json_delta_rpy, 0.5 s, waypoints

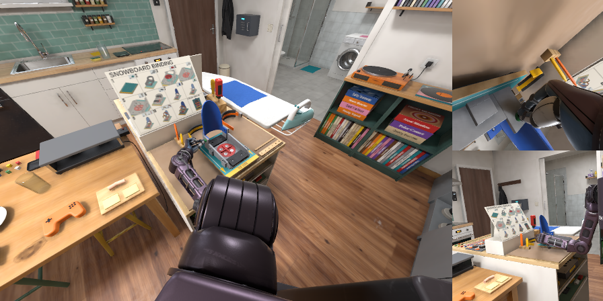R 299 -601 93, -60 -80 0, 75 -56 -34, 0, tips 12 37 104, 19 41 105, 6 43 104, -8 35 48, -18 35 44. Base. Head -78 46. Camera 69 -78 612, 14 -68 -72, -98 -20 0

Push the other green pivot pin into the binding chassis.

{"arm": {"position": {"x": 10.2, "y": 15.2, "z": 0.3}, "rotation": {"roll": -0.1, "pitch": 0.1, "yaw": -0.3}, "thumb": {"thumb_x": 1.8, "thumb_y": 13.5, "thumb_z": -5.6}, "index": {"index_x": -1.9, "index_y": -6.1, "index_z": -2.8}, "middle": {"middle_x": -0.9, "middle_y": -4.6, "middle_z": -2.6}, "ring": {"ring_x": -1.0, "ring_y": 1.2, "ring_z": -1.2}, "little": {"little_x": 0.2, "little_y": 0.0, "little_z": -0.2}}, "base": {"forward": -0.1, "left": -0.2, "turn_left": -0.1}}
